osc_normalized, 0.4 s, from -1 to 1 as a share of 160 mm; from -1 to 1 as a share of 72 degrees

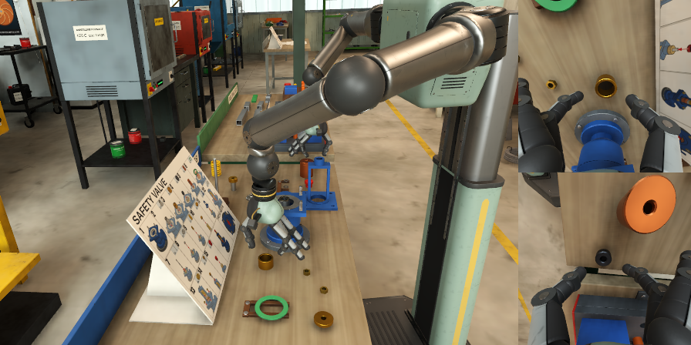R 258 -433 842, 0 -1 -100, 100 1 0, 54, tips 0 -37 145, 23 102 129, 0 35 146, -23 103 129. L 521 199 842, 0 0 -100, 87 -49 0, 64, tips 0 42 145, 23 -103 129, 0 -40 146, -23 -101 130. Base. Camera 586 1059 1434, -6 -91 -40, -100 8 -4

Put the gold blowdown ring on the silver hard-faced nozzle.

[0.002, 0.015, -0.001, 0.000, 0.000, 0.000, 0.15, 0.000, 0.000, 0.000, 0.000, 0.000, 0.000, 0.000, 0.000, 0.000, 0.000, 0.000, 0.000, -0.001, 0.013, -0.004, 0.000, 0.000, 0.000, -0.01, 0.000, 0.000, 0.000, 0.000, 0.000, 0.000, 0.000, 0.000, 0.000, 0.000, 0.000, 0.000, 0.000, 0.000, 0.000]
